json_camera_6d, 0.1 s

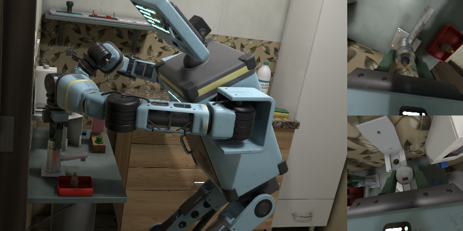R -432 -91 1621, -70 71 6, -26 -33 91, 41. L -406 91 1428, -14 94 30, 50 33 -80, 55. Base. Camera 1441, 14 -94 -30
{"right": {"position": [-0.432, -0.091, 1.621], "rotation": [-0.664, -0.624, -0.412, -0.258, -0.326, 0.909], "gripper": 0.041}, "left": {"position": [-0.406, 0.091, 1.428], "rotation": [0.853, -0.040, 0.520, 0.503, 0.328, -0.800], "gripper": 0.055}, "base": [0.000, 0.000, 0.000]}

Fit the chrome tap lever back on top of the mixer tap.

{"right": {"position": [-0.432, -0.091, 1.621], "rotation": [-0.664, -0.624, -0.412, -0.258, -0.326, 0.909], "gripper": 0.031}, "left": {"position": [-0.405, 0.091, 1.428], "rotation": [0.529, -0.185, 0.828, 0.837, 0.277, -0.472], "gripper": 0.055}, "base": [0.000, 0.000, 0.000]}
